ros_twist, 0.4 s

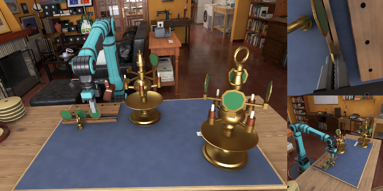R 632 157 930, 0 -1 -100, -97 -25 0, 2. Base. Camera 1294 641 1405, -83 -29 -47, -28 96 -8

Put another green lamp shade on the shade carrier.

twist: {linear: {x: 0.002, y: 0.004, z: 0.092}, angular: {x: 0.00, y: -0.02, z: 0.02}}
gripper: {position: 0.000}
cmd_vel: {linear: {x: 0.000, y: 0.000}, angular: {z: 0.000}}
